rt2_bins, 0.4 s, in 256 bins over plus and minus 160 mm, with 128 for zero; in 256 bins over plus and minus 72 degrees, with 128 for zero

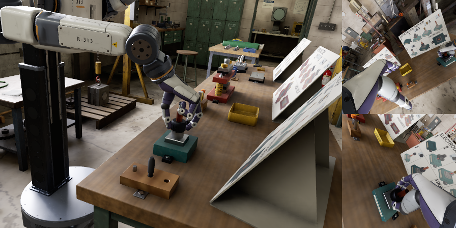R 658 -334 928, 0 0 -100, 81 59 0, 33, tips 15 24 124, 24 72 125, 6 71 125, -10 42 56, -22 41 51. L 518 -59 1268, 0 0 -100, -100 0 0, 96, tips 15 12 123, 21 -106 124, 4 -106 125, -13 -107 122, -28 -104 102. Camera 832 -931 1192, -29 89 -36, 93 35 10

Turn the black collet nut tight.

0 128 129 127 128 128 69 208 129 131 126 128 127 127 128 127 127 128 128 128 128 128 128 128 128 128 128 128 128 0 128 128 128 128 128 128 128 128 128 128 128 128 128 128 128
